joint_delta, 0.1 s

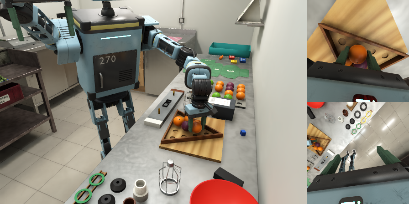R joints -37 147 72 47 111 -112 13, 529 -372 517, 9 0 -100, 0 -100 0, 110. L joints 86 13 -80 49 74 -85 18, 605 147 58, 0 1 -100, -30 -95 -1, 50. Torso joints 503. Base. Camera 1134 -448 608, -73 49 -47, 56 83 0

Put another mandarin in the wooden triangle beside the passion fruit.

R500500500501500500500500 L487489502472497516484493 B500500500
